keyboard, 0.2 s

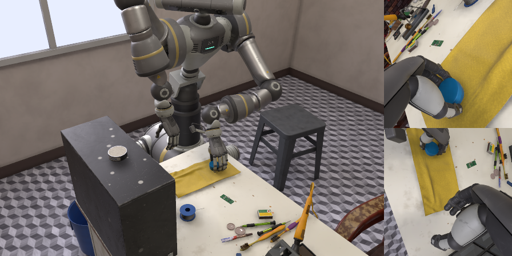R -99 723 1053, -46 88 12, 80 47 -37, 44, tips 13 11 105, 17 68 105, 3 68 105, -11 68 103, -23 70 92. L 93 873 1096, 0 100 0, -29 0 96, 34, tips 11 -17 105, 19 -65 107, 1 -63 108, -11 -71 102, -23 -71 93. Camera 889, 0 54 84, 100 0 0

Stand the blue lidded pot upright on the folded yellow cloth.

R> x1 L> a1 z7 thumb 1 8 0 index -1 -6 0 middle 0 -8 -1 ring 0 -7 0 little 0 -7 0
